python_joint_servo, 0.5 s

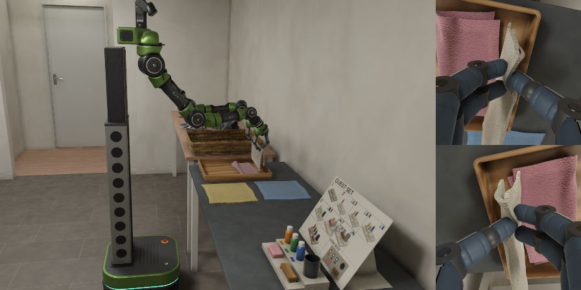R joints -14 34 64 -15 -55 -157, 740 -90 987, 8 0 -100, -99 9 -8, 0, tips 0 -2 141, 12 13 145, -12 13 145. L joints -12 33 66 -14 -56 -159, 740 109 991, 8 0 -100, 99 9 8, 0, tips 0 9 146, 12 -9 146, -12 -8 147. Torso joints 748. Base. Camera 81 -2200 1632, 17 95 -28, 98 -17 3
right.servo_j([-0.237, 0.588, 1.114, -0.269, -0.966, -2.748])
right.gripper.move(0.000)
right.move_thumb(0.000, -0.002, 0.141)
right.move_index(0.012, 0.013, 0.145)
right.move_middle(-0.012, 0.013, 0.145)
left.servo_j([-0.208, 0.573, 1.150, -0.252, -0.975, -2.780])
left.gripper.move(0.000)
left.move_thumb(0.000, 0.009, 0.146)
left.move_index(0.012, -0.009, 0.146)
left.move_middle(-0.012, -0.008, 0.147)
torso.move(0.748)
base.move(0.000, 0.000, 0.000)

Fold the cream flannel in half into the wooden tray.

right.servo_j([-0.236, 0.593, 1.006, -0.293, -0.862, -2.710])
right.move_thumb(0.000, 0.010, 0.135)
right.move_index(0.012, 0.001, 0.140)
right.move_middle(-0.012, 0.001, 0.141)
left.servo_j([-0.207, 0.575, 1.043, -0.274, -0.868, -2.745])
left.move_thumb(0.000, -0.013, 0.133)
left.move_index(0.012, 0.008, 0.138)
left.move_middle(-0.012, 0.010, 0.138)
